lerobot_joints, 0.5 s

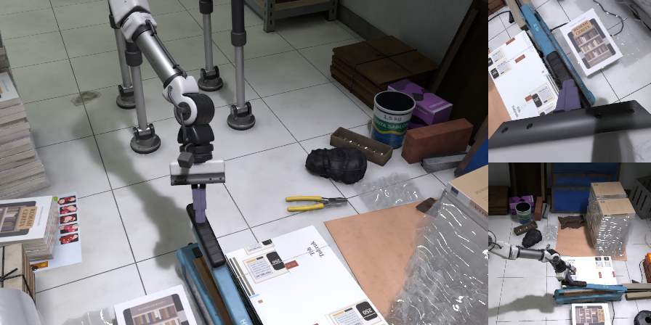R joints -108 -40 71 67 17 -38 -126, 746 -178 242, 48 -16 -86, -31 -95 0, 0. Torso joints 435. Camera 1505 -390 1010, -72 30 -62, 38 92 0
{"j1.pos": -108.4, "j2.pos": -40.5, "j3.pos": 71.1, "j4.pos": 66.6, "j5.pos": 16.9, "j6.pos": -37.7, "j7.pos": -126.5, "grip.pos": 0, "t1.pos": 434.7}

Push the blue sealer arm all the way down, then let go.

{"j1.pos": -118.1, "j2.pos": -34.7, "j3.pos": 76.9, "j4.pos": 47.5, "j5.pos": 13.8, "j6.pos": -25.3, "j7.pos": -125.5, "grip.pos": 0, "t1.pos": 435.4}
